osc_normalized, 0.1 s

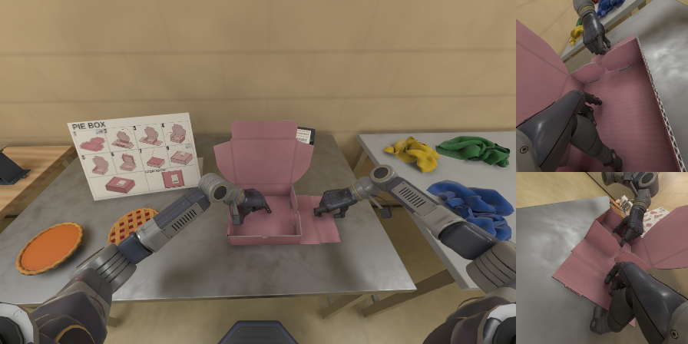R 487 -257 0, -1 11 -99, -1 99 11, 29, tips 16 16 107, 16 77 107, 6 43 74, -10 40 66, -21 39 59. L 486 8 13, 2 -2 -100, -43 90 -2, 70, tips 16 17 121, 20 -102 125, 5 -34 76, -9 -33 67, -20 -34 61. Base. Head 0 45. Camera 113 -1 612, 71 0 -71, 0 -100 0

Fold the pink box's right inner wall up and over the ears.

[0.002, 0.020, -0.001, 0.000, 0.000, 0.000, 0.39, 0.000, 0.000, 0.000, 0.000, 0.000, 0.000, 0.000, 0.000, 0.000, 0.000, 0.000, 0.000, 0.000, 0.000, 0.000, 0.000, 0.000, 0.000, 0.000, 0.000, 0.000, -0.15, 0.000, 0.000, 0.000, 0.000, 0.000, 0.000, 0.000, 0.000, 0.000, 0.000, 0.000, 0.000, 0.000, 0.000, 0.000, 0.000, 0.000, 0.000, 0.000, 0.000]
